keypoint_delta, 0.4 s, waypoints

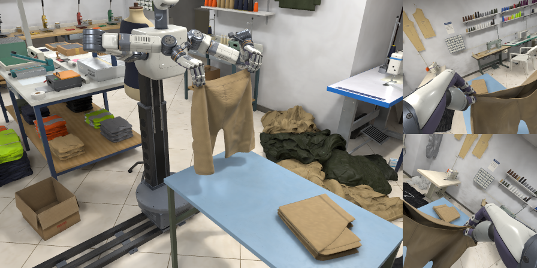R -2 457 1383, 32 94 -16, 71 -34 -61, 0, tips 16 40 126, 23 53 127, 4 48 125, -13 47 122, -28 49 110. L 241 458 1590, -16 85 -50, -54 34 77, 0, tips 16 -38 125, 22 -51 126, 6 -50 127, -13 -47 122, -28 -49 109. Base. Camera 1725, 0 46 89, 100 0 0

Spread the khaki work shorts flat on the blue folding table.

R491483486504500516509500524t504540479i496476489m501491495r500501500 L514484501485500509480500506t504463481i497521490m499513493r500500500l500500500 B500500500
